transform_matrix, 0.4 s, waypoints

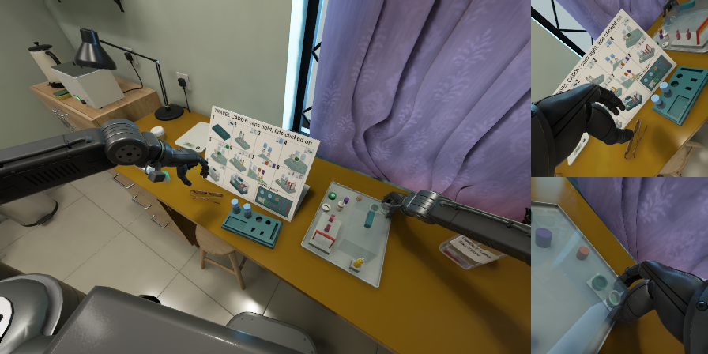R 590 -315 773, 1 0 -100, 100 -7 1, 35, tips 13 15 104, 20 63 105, 5 63 105, -8 34 55, -18 33 50. L 421 298 964, 0 0 -100, -87 48 0, 33, tips 12 -16 105, 20 -62 105, 5 -62 106, -8 -34 55, -18 -32 50. Base. Head 14 49. Camera 129 20 1370, 64 16 -75, 25 -97 0
right matrix: 0.070 0.997 0.007 0.590 0.998 -0.070 -0.001 -0.315 0.000 0.007 -1.000 0.773; gripper: 0.035; thumb: 0.013 0.015 0.104; index: 0.020 0.063 0.105; middle: 0.005 0.063 0.105; ring: -0.008 0.034 0.055; little: -0.018 0.033 0.050
left matrix: -0.484 -0.875 -0.003 0.421 -0.875 0.484 0.001 0.298 0.000 0.003 -1.000 0.964; gripper: 0.033; thumb: 0.012 -0.016 0.105; index: 0.020 -0.062 0.105; middle: 0.005 -0.062 0.106; ring: -0.008 -0.034 0.055; little: -0.018 -0.032 0.050
base: 0.000 0.000 0.000
head: 0.251 0.849

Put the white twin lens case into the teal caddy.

right matrix: 0.071 0.997 0.008 0.590 0.998 -0.071 -0.001 -0.315 -0.001 0.008 -1.000 0.773; gripper: 0.012; thumb: 0.013 0.027 0.104; index: 0.020 0.052 0.105; middle: 0.005 0.051 0.105; little: -0.018 0.033 0.049
left matrix: -0.484 -0.875 -0.003 0.421 -0.875 0.484 0.001 0.298 0.001 0.003 -1.000 0.964; thumb: 0.012 -0.017 0.105; index: 0.020 -0.062 0.106
head: 0.248 0.848
